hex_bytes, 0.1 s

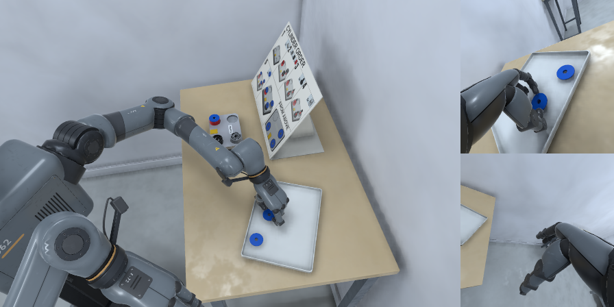R -166 606 160, 0 100 0, 89 0 -45, 96, tips 17 -13 122, 29 106 123, 6 107 125, -18 107 121. L 44 904 476, 0 100 -1, -68 0 73, 19, tips 17 -21 108, 26 -70 109, 6 -44 68, -13 -40 61. Base. Camera 915, -7 78 62, 100 9 0

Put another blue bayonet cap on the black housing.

8008008008008008000008008008008008008008008008008008008007F0846748800800800F418008008008008008008008007F47FF7F37F4800800800
